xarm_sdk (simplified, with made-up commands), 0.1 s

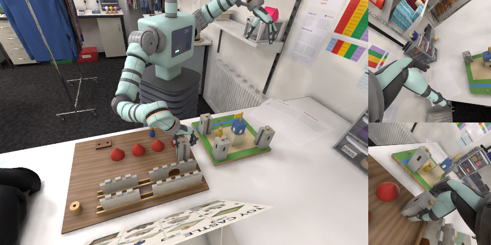R 402 -438 1044, 0 0 -100, 59 80 0, 46, tips 13 10 104, 17 68 105, 3 69 105. L 468 -6 1354, 0 0 -100, -100 0 0, 81, tips 13 10 103, 18 -89 104, 3 -90 105. Base. Camera 666 -845 1567, -42 64 -65, 82 58 4
right.set_servo_cartesian([402.2, -438.1, 1043.9, 179.9, -0.2, 143.6])
right.set_gripper_position(490)
right.move_thumb(12.8, 9.5, 104.4)
right.move_index(17.4, 68.5, 105.3)
right.move_middle(3.3, 68.8, 105.2)
left.set_servo_cartesian([467.9, -5.9, 1354.3, -179.9, 0.1, -90.0])
left.set_gripper_position(850)
left.move_thumb(12.7, 10.3, 103.3)
left.move_index(17.8, -89.0, 104.3)
left.move_middle(3.5, -89.5, 105.2)
base.move(0.0, 0.0, 0.0)

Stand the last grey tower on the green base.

right.set_servo_cartesian([402.2, -437.8, 1040.7, 179.9, -0.1, 143.5])
right.set_gripper_position(398)
right.move_thumb(12.8, 14.0, 104.4)
right.move_index(17.4, 63.5, 105.3)
right.move_middle(3.3, 63.8, 105.2)
left.set_servo_cartesian([467.9, -5.7, 1354.4, -179.9, 0.1, -90.0])
base.move(0.1, -0.1, 0.0)
